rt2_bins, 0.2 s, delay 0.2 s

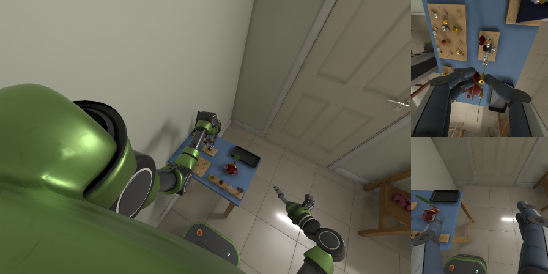R 465 -189 275, 76 11 -64, 14 -99 0, 126, tips 0 -75 146, 12 74 147, -12 74 147. L 591 297 166, -14 -9 -99, 99 -3 -14, 15, tips 0 16 145, 12 -16 147, -12 -15 147. Base. Head 32 56. Camera 93 39 1024, 47 30 -83, 54 -84 0

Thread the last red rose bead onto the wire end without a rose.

0 128 128 128 128 128 128 0 128 128 128 128 128 128 128 128 128 128 128 127 128 128 128 255 128 128 128 128 128 128 128 128 128 128 128 128 128 128
